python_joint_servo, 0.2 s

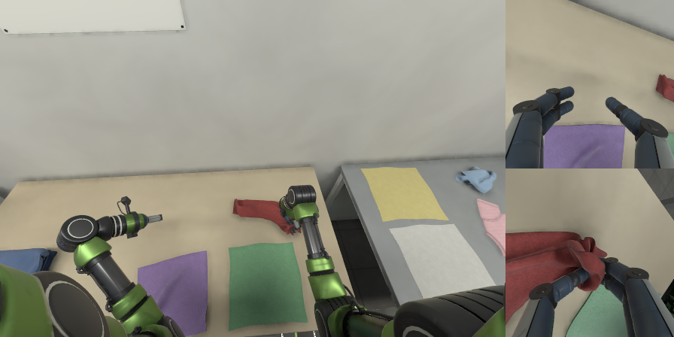R joints -8 1 100 10 -84 150, 459 -169 826, -26 -22 -94, -73 -60 34, 0, tips 0 -6 141, 12 11 145, -12 9 145. L joints 45 -7 125 58 -111 76, 419 371 962, 46 0 -89, 23 -97 12, 45, tips 0 32 146, 12 -31 147, -12 -31 146. Torso joints 662. Base. Head 0 52. Camera 108 1 1661, 62 0 -78, 0 -100 0
right.servo_j([-0.148, 0.022, 1.748, 0.180, -1.466, 2.610])
right.gripper.move(0.000)
right.move_thumb(0.000, -0.006, 0.141)
right.move_index(0.012, 0.011, 0.145)
right.move_middle(-0.012, 0.009, 0.145)
left.servo_j([0.783, -0.129, 2.184, 1.013, -1.939, 1.321])
left.gripper.move(0.045)
left.move_thumb(0.000, 0.032, 0.146)
left.move_index(0.012, -0.031, 0.147)
left.move_middle(-0.012, -0.031, 0.146)
torso.move(0.662)
base.move(0.000, 0.000, 0.000)
head.move(0.001, 0.900)

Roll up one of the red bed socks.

right.servo_j([-0.121, 0.026, 1.746, 0.193, -1.476, 2.563])
right.move_thumb(0.000, 0.013, 0.130)
right.move_index(0.012, -0.009, 0.136)
right.move_middle(-0.012, -0.011, 0.135)
left.servo_j([0.785, -0.129, 2.184, 1.014, -1.940, 1.321])
left.move_thumb(0.000, 0.031, 0.146)
left.move_index(0.012, -0.030, 0.147)
left.move_middle(-0.012, -0.030, 0.146)
base.move(0.000, 0.014, -0.015)
head.move(0.004, 0.901)
